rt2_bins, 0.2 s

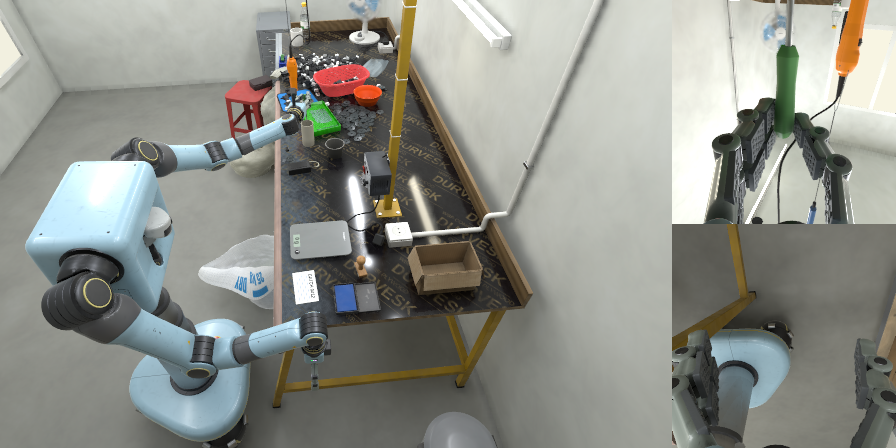R 505 -241 729, -6 0 -100, 0 -100 0, 104. L 549 841 1002, 31 95 -2, -95 31 -1, 15. Camera 538 -746 1871, 6 68 -73, 99 -10 -1

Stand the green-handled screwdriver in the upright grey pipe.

0 128 128 128 128 128 128 0 127 130 128 131 130 125 255
